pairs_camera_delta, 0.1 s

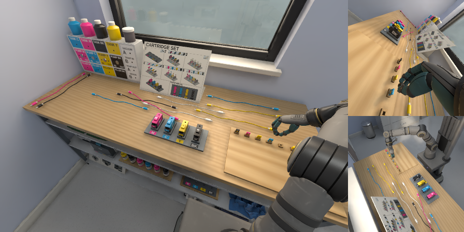R 436 69 569, 1 70 72, -75 -48 47, 6, tips 13 29 105, 21 47 105, 6 48 106. Base. Camera 553, 0 -70 -72

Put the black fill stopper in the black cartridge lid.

position x=-78 y=-19 z=+2 rotation rx=+0.0 ry=-1.4 rz=-0.7 grip=-6 thumb thumb_x=+1 thumb_y=+14 thumb_z=-5 index index_x=-2 index_y=-6 index_z=-2 middle middle_x=-1 middle_y=-8 middle_z=-4 | base forward=+0 left=+0 turn_left=+0.0
